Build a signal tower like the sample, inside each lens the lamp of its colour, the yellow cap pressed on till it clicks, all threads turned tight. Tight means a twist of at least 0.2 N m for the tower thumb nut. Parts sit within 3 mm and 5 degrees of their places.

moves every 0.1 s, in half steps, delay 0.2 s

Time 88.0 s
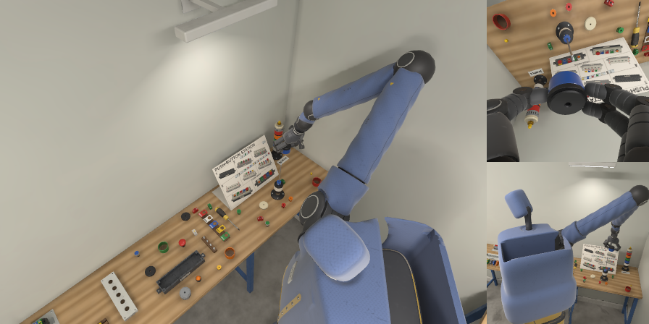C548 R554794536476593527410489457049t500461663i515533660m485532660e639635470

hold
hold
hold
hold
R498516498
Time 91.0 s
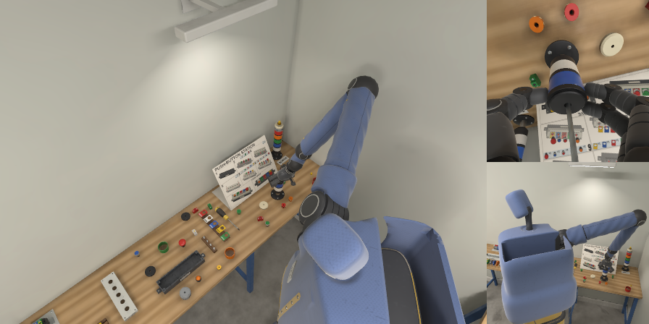C548 R551863533475593526411488456048t500461663i515532659m485532660e621682509

Rt500500504i500500503m500500503
Rt500483513i500522517m500522517
Rt500463515i500545520m500545520
Rt500456510i500553513m500553513
Rt500468502
hold
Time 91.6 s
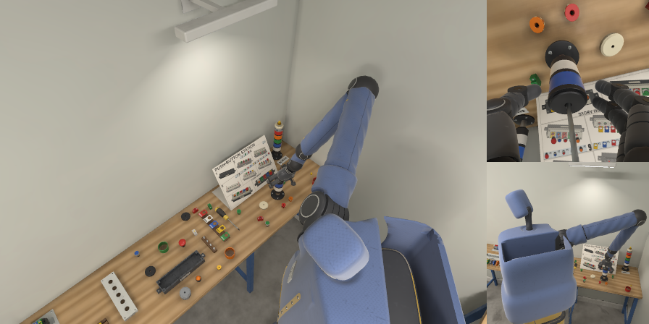C548 R551863533475593526411488456105t500436678i515564679m485563679e621682509

Rt500491498i500505499m500505499
Rt500494498
R500496496t500502499i500496500m500497500
R504488485t500511499i500488500m500488500
R511478471t500511500
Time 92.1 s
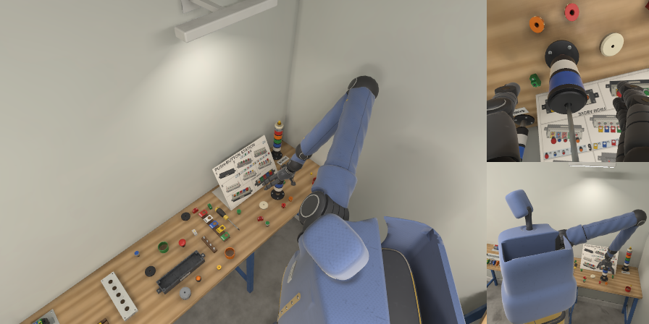C548 R551863533475593526411488456152t500409677i515591678m485590678e621682509

R512466452t500510499i500490499m500490499
R511462438t500507499i500490499m500490499
R498466432t500506500i500489500m500489500e515484488
R482474432t500506500i500488500m500488500e509498495
R462486438t500506500i500488500m500488500
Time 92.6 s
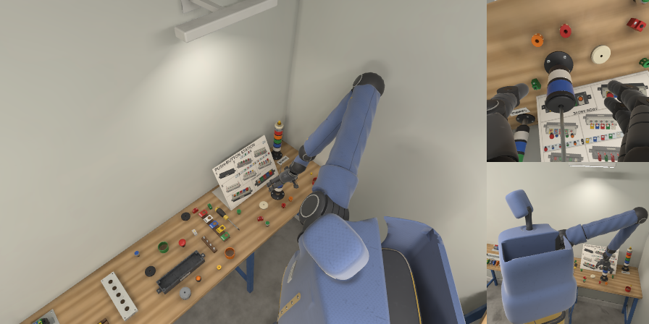C548 R554856522475593526411488456125t500425676i515572678m485572678e624677505

R447496446t500507500i500488500m500488500
R438506455498498498500t500508500i500488500m500488500
R433512462498496498500t500508500i500488500m500488500
R429514466498494498500t500509500i500488500m500488500
R428514470500494498500t500509500i500488500m500488500
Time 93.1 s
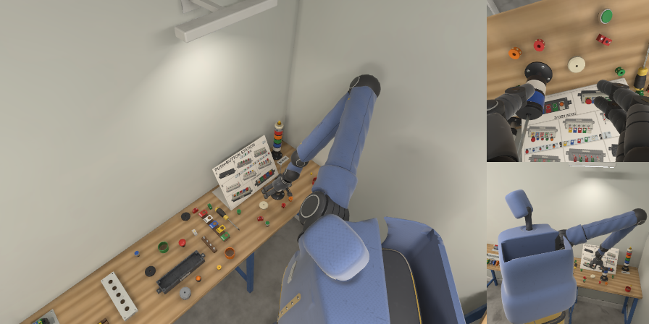C548 R543854508475593526411488456101t500433677i515557678m485556678e622680508

R429514476500494498500t500510500i500488500m500488500
R429516478498492498500t500509500i500488500m500488500
R427516483498490498500t500511500i500488500m500488500
R428518485498490498500t500512500i500488500m500488500
R428520489498490498500t500512500i500495500m500495500
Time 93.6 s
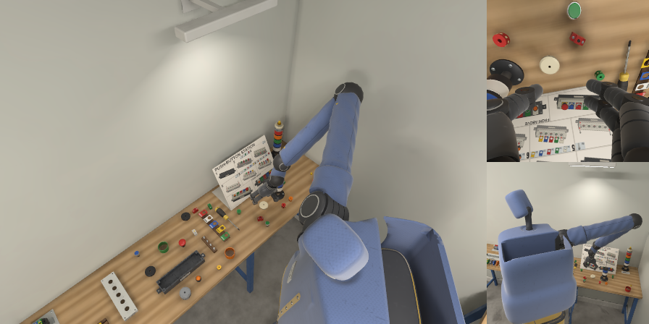C548 R521860501475594522414489450066t500449677i515537678m485537678e611694516

R428524491500492498500t500512500i500495500m500495500
R431528492500492498500t500512500
R435532494500494498500t500502499
R439538495500496500500t500509498i500491498m500491498
R447544494500498500500t500502500i500499500m500499500
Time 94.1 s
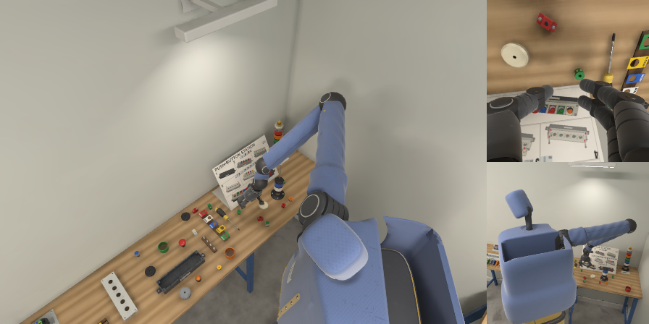C548 R504866499475595519418490443041t500465677i515528678m485528678e599711521

R469542496t500509498i500495498m500495498
R488532497t500500501i500504501m500504501
R498516498t500501501
hold
hold
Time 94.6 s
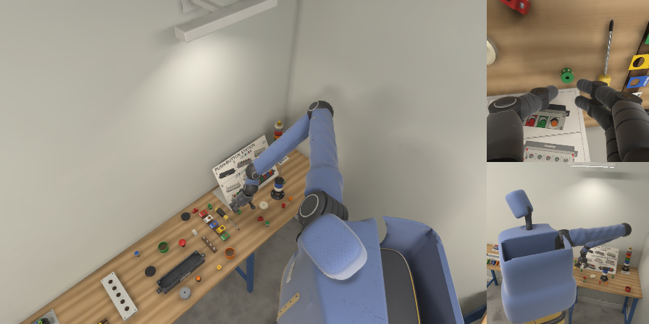C548 R492878499476595518419490442030t500472676i515524677m485524677e588724524

hold
R502510496
R502524496
R503538496
R503542496
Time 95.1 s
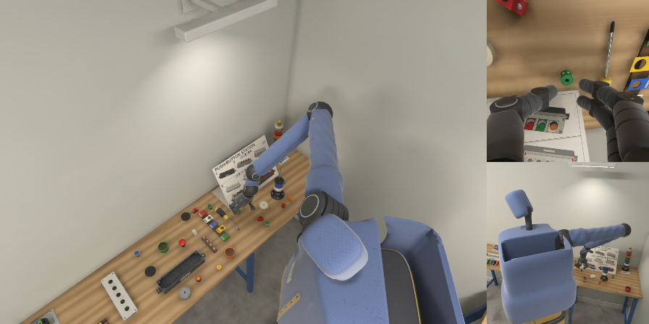C548 R492879499476595518419490442033t500472677i515527678m485527678e588725524

R503534496
R504522498
R502508498
hold
hold
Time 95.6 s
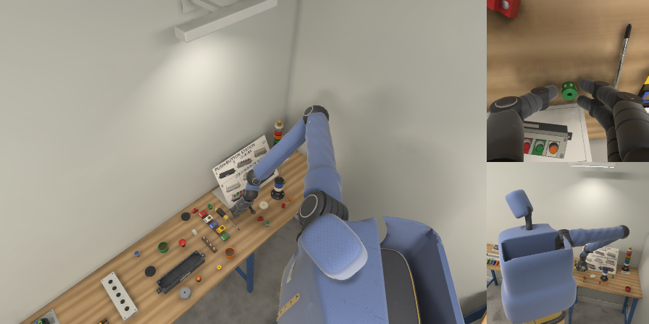C548 R493889498476595519419491442032t500472676i515527678m485527678e584731524

Rt500504500i500495500m500495500
hold
R499502494t500504500i500495500m500495500
R499502494t500504500i500495500m500495500
Rt500504500i500495500m500495500
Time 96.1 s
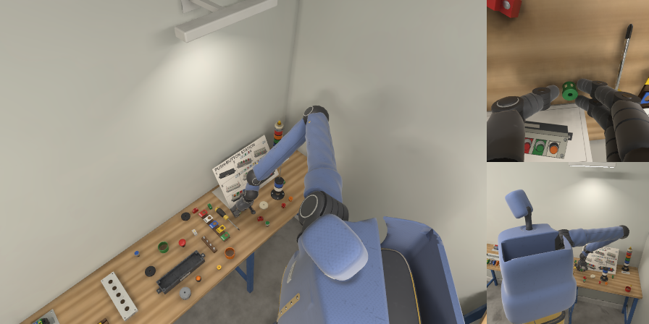C548 R493889499476595519419491442026t500475676i515523678m485523678e584731524

Rt500504501i500495500m500495500
Rt500501501i500495500m500498500
Rt500499500i500494500m500500499
Ri500495500
Ri500494500
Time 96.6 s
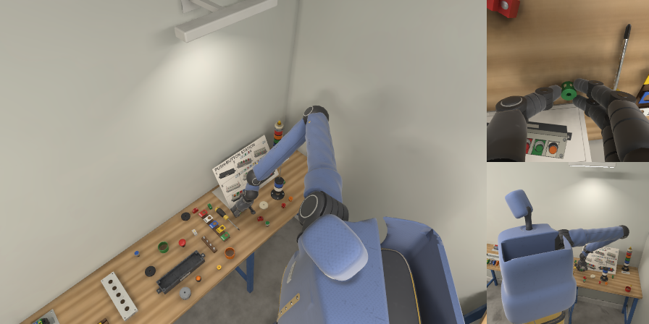C548 R492889498476595519419491442018t500478677i515518678m485519679e584731524

Rt500502500i500499500m500498500
Rt500506498i500498498m500496499
Rt500509498i500496498m500494499
Rt500508497i500494498m500494498
Rt500507498
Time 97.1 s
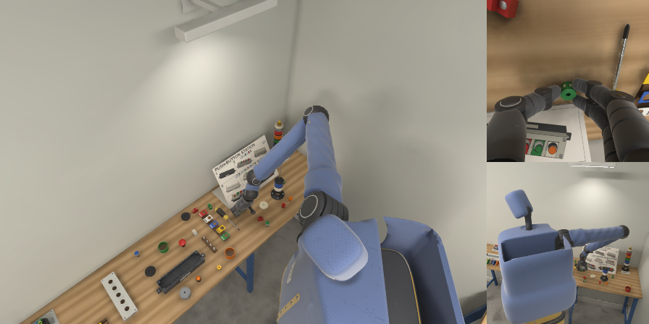C548 R492889498475595518419490442017t500478676i515516678m485519678e584731524

Rm500493498
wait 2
R504498498
R504492498
R504476498
R506456499t500504499i500498499m500495498
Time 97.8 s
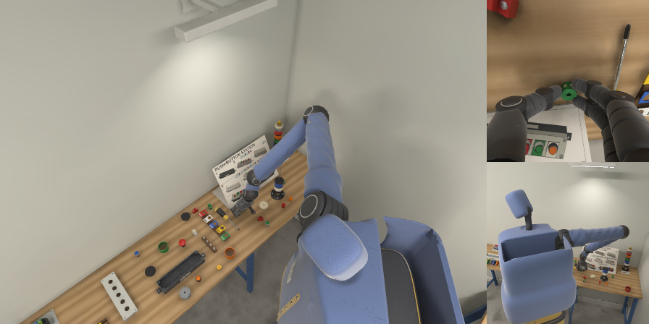C548 R492889498475595518419490442015t500479676i515515678m485518678e584731524

R517432506
R526412511
R534402518t500505498e561424489
R543402521t500506498i500497499
R545402523t500507498i500496499m500494498
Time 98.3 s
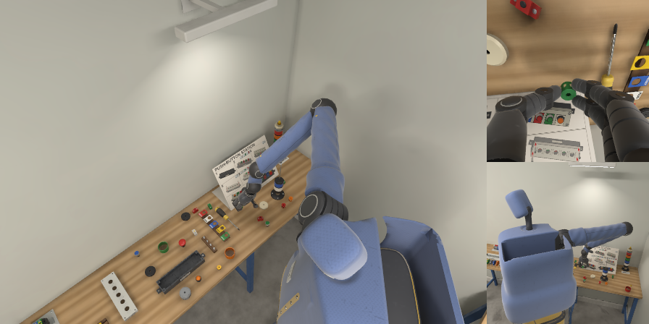C548 R496873500475595518419490442016t500479676i515515678m485518678e591720523

R547404523
R547404524
R550404526m500493498e576418461
R549404524e575422457
R549404524e573424451
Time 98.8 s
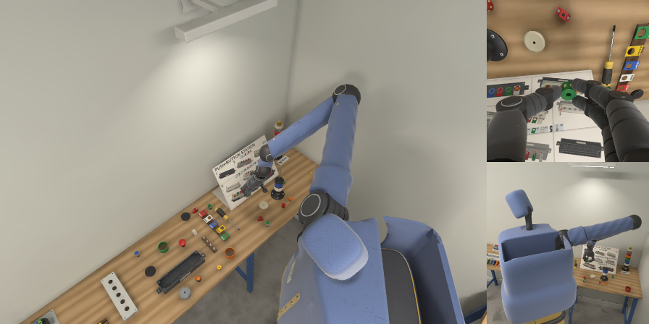C548 R509847507475595518419490442015t500479676i515515678m485518678e610698517

R551406524e570424447
R551406524e569428441
R553406526500498500500
R556410528
R558412529
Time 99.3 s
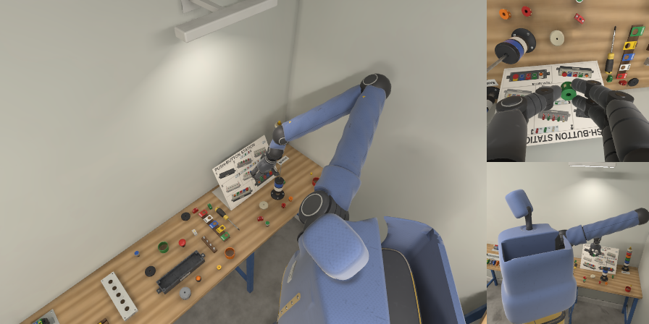C548 R521824514475595518419490442015t500479676i515515678m485518678e630676502

R562418533
R571428538e558454429
R577444541e555468435
R576476543t500505498i500498499m500495498e543484453
R569506540e529500472
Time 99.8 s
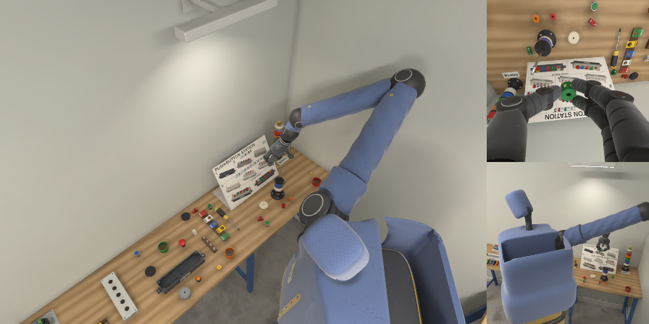C548 R538802523475595518420490441015t500479676i515515678m485518678e647659482

R548524528
R524528513
R506518503
hold
hold
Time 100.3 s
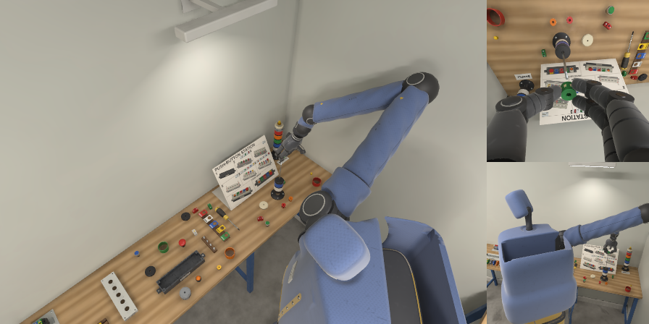C548 R554803532474595518420489441015t500479676i515515678m485518678e655658474

hold
hold
hold
R498500498
R496500498
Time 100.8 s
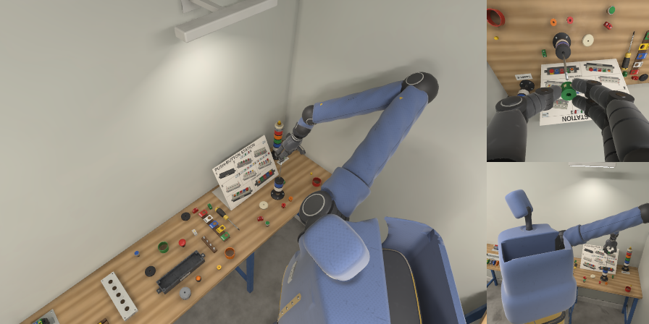C548 R554803531475595518420490441015t500479676i515515678m485518678e655658475

hold
R498498498
hold
hold
R498512498
R498528498
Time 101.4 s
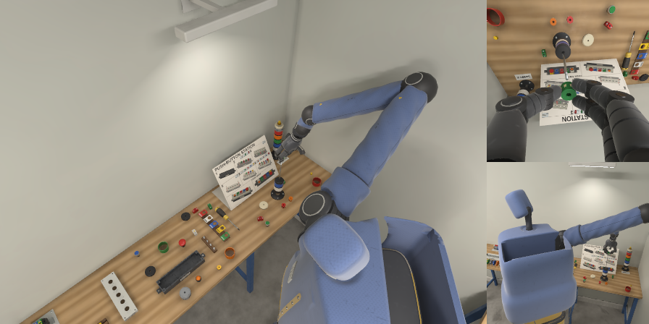C548 R553804532475595518420490441015t500479676i515515678m485518678e654658475

R498530498
R498522498
R498516496
R498518496
R498532498
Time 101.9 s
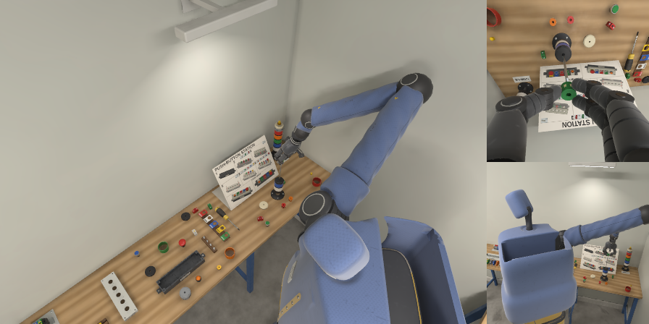C548 R553811532475595518420490441015t500479676i515515678m485518678e653661478

R500548498
R500560500
R498566498e484546538
R498568498e482548538
R500568496t500506498m500493498e480544537
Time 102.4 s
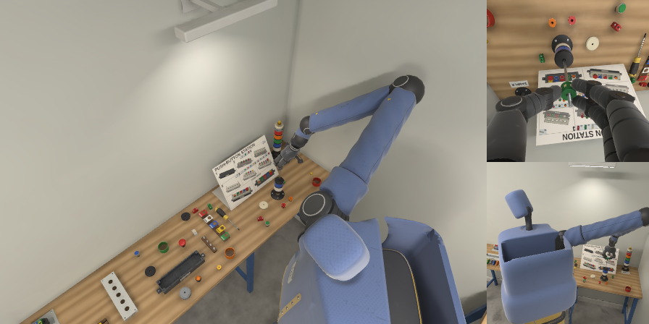C548 R553821532475595518420490441015t500479676i515515678m485518678e650667484

R500568496t500505498i500498500m500494498
R500568498
R500564498
R500558498t500506498i500497499m500493498
R500542498
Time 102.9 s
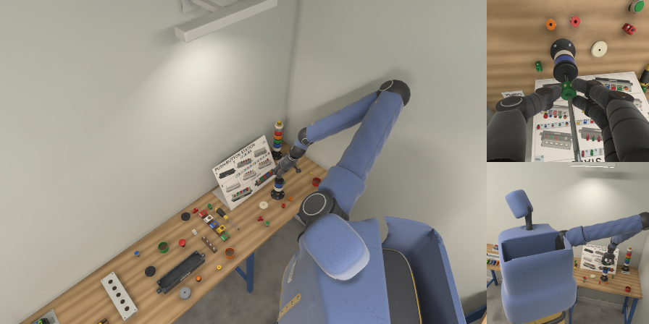C548 R553843532475595518420490441015t500479676i515515678m485518678e645678493

R498524498t500505499i500498499m500494498
R500508498
hold
R500498498
hold
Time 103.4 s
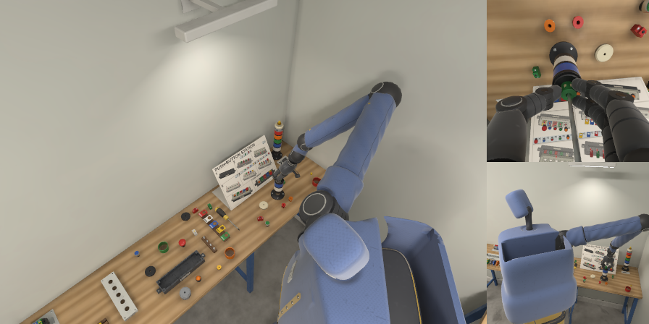C548 R553851532475595518420490441015t500479676i515515678m485518678e641683498

Rt500504499m500495498
Rt500495502i500509503m500505502
Rt500470507i500534507m500524507
Rt500447505i500549506m500547506
Rt500443500i500560499m500561500
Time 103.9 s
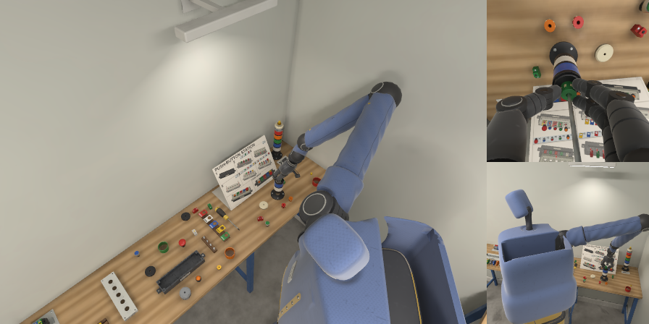C548 R553851532475595518420490441021t500477678i515519679m485520679e641683498

Rt500456493i500544494m500548494
Ri500529493m500530493
hold
Rt500498499
R500496496t500503499i500497499m500498499e502510502
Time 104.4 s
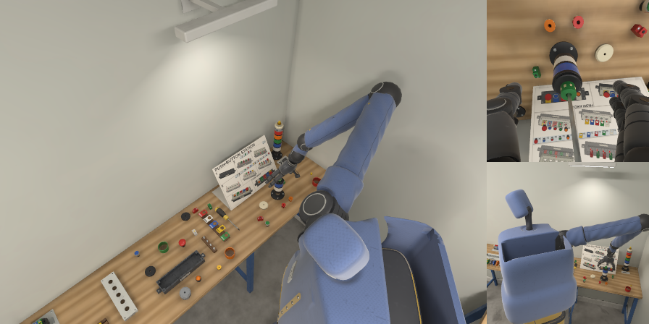C548 R553851532475595518420490441152t500410677i515587679m485587679e641683498

R504488483t500511500i500489500m500489500
R506478467t500512500i500489500
R493472444t500511499i500489499m500490499
R473472425t500507499i500490499m500490499
R448482418t500505500i500489500m500490500e484514514
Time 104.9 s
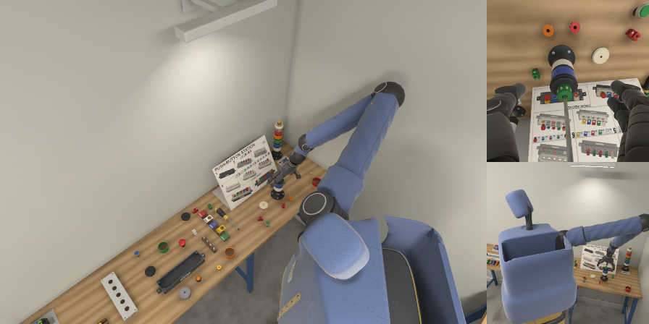C548 R554849529475595518420490441139t500419677i515580679m485580679e643682496

R428492420t500505500i500488500m500489500e469530530
R417500429t500506500i500487500m500488500e455540542
R415504434t500507500i500488500m500489500e442544549
R413508434t500508500i500488500m500489500e432552553
R412508436t500508500i500488500m500488500e428560551
